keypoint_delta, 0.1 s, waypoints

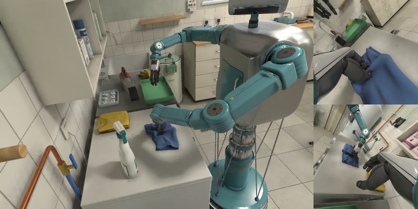R -57 512 1070, -5 98 -17, -26 -17 -95, 44, tips 15 18 124, 21 76 125, 4 76 125. L -43 687 809, -1 100 0, 15 0 -99, 1, tips 15 -32 125, 22 -48 125, 2 -48 125. Base. Camera 1555, -6 53 84, 99 10 0

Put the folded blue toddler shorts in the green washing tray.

R500500500t500500500i500500500m500500499 L499499499501499505503499496t505464485i497522489m503511494 B500500500
